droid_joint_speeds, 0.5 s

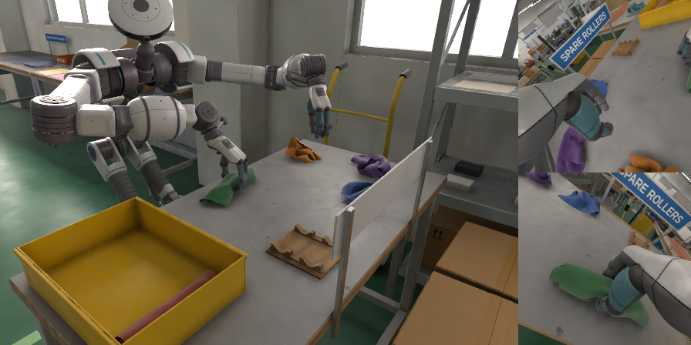R joints 120 45 -98 119 48 -75 81, 716 -95 880, 0 0 -100, 100 0 0, 33, tips 21 27 154, 31 79 155, 6 82 155. L joints 109 49 -63 92 79 -70 5, 847 228 1013, 0 0 -100, -82 57 0, 30, tips 21 -33 153, 29 -83 155, 6 -83 155. Torso joints 371. Base. Camera 1516 -961 1465, -56 71 -42, 78 62 1

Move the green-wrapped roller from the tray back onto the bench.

[-0.01, 0.00, 0.00, 0.01, -0.01, 0.00, 0.01, 0.85, 0.000, 0.000, 0.000, 0.000, 0.000, 0.000, 0.000, 0.000, 0.000, 0.00, 0.00, 0.00, 0.00, 0.00, 0.00, 0.00, 0.74, 0.000, 0.000, 0.000, 0.000, 0.000, 0.000, 0.000, 0.000, 0.000, 0.000, 0.000, 0.000, 0.000]
